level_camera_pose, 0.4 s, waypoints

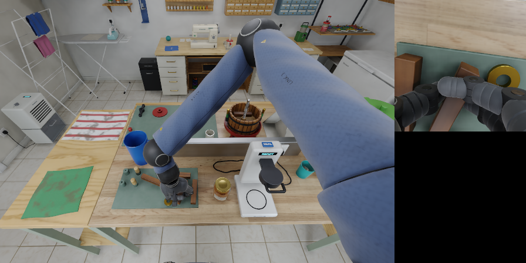R -86 770 323, 7 99 9, -99 7 -7, 2, tips 0 -25 177, 15 -14 156, -15 13 180. Base. Head 0 46. Camera 803, 0 72 69, 100 0 0
R479693331507599509401507493002t500500500i500500500m500500500 B500500500 E500500

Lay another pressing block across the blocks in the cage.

R478691331507599509401508493000t500514495m500484492
